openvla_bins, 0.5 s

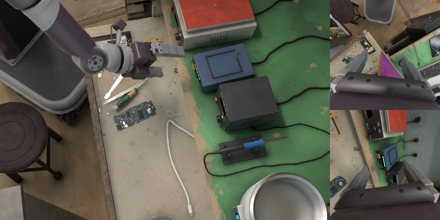R 9 -124 1019, 81 -2 59, 53 -41 -74, 94. L -165 -441 1011, -2 33 94, 54 -79 29, 94. Camera 1020, 2 -33 -94

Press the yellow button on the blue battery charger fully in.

105 128 110 125 119 132 255 128 128 128 128 128 128 255
